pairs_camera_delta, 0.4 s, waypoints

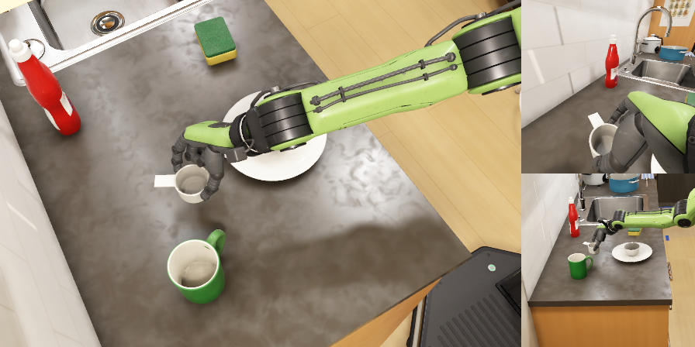R -113 9 857, -33 73 60, -69 -62 37, 36, tips 15 11 124, 16 81 125, 6 44 65, -10 41 57. Camera 843, -5 -46 -88

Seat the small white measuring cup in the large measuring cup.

position x=+59 y=-70 z=-10 rotation rx=+0.6 ry=+5.2 rz=+9.9 grip=-15 thumb thumb_x=+0 thumb_y=+10 thumb_z=+0 index index_x=+1 index_y=-8 index_z=-1 middle middle_x=+0 middle_y=+1 middle_z=-1 ring ring_x=+0 ring_y=+1 ring_z=-2
